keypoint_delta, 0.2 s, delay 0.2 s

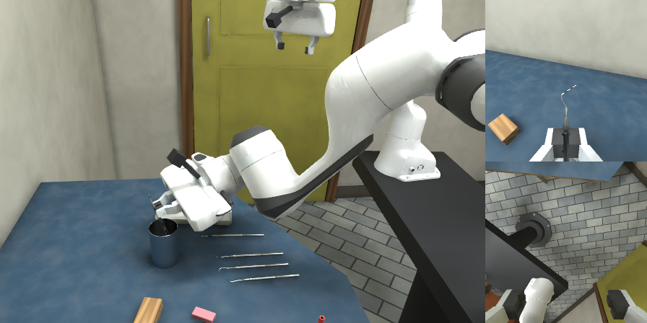R 144 209 1003, 0 100 -8, -71 6 70, 80. L -147 460 625, -85 26 -46, -47 0 88, 4. Camera 600, 2 48 87, 100 -4 0

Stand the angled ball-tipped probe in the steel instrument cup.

R500500500 L502527501502501496497501504
